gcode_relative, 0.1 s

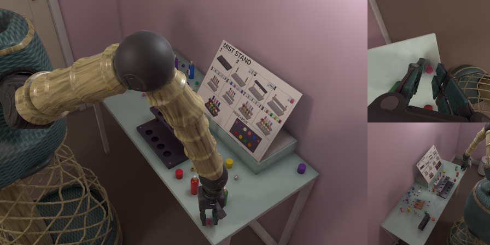R 438 -637 824, -1 -1 -100, -87 49 0, 26. Base. Camera 25 -1104 1901, 39 59 -71, 83 -55 0

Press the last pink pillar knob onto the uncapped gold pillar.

G91 G1 X-0.1 Y0.2 Z-6.0
